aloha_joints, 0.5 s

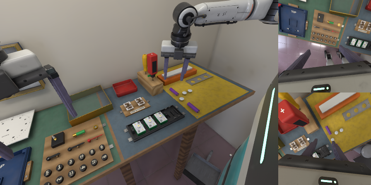R joints 92 70 -90 118 -98 91 -72, 420 -345 148, 12 -11 -99, -86 -50 -5, 64. L joints 108 34 -96 93 -75 94 -122, 478 156 243, 0 0 -100, 0 -100 0, 128. Torso joints 391. Base. Camera 179 126 474, 56 -55 -62, -74 -66 -9
[1.893, 0.602, -1.678, 1.624, -1.303, 1.632, -2.123, 1.00, 1.599, 1.227, -1.575, 2.061, -1.713, 1.583, -1.264, 0.50, 0.391, 0.000, 0.000, 0.000]

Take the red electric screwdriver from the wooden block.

[1.892, 0.601, -1.678, 1.624, -1.303, 1.632, -2.123, 1.00, 1.586, 1.145, -1.574, 1.942, -1.775, 1.522, -1.673, 0.50, 0.391, 0.000, 0.000, 0.000]
